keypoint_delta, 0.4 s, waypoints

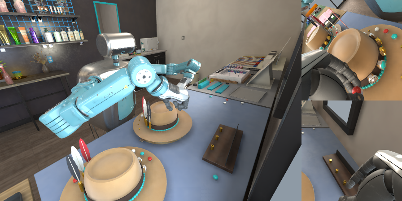R 79 257 453, 2 91 42, 100 0 -6, 9, tips 16 30 124, 16 64 125, 7 44 74. L 168 383 793, 1 100 -1, 74 -1 67, 10, tips 15 -34 124, 24 -59 125, 7 -59 125. Base. Camera 1320, -3 44 90, 100 6 0

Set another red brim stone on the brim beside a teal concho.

R500500500496501501505501500t500501500i500500500m500500500 L446518546493500487500500515t501488497i499506498m500506497 B500500500
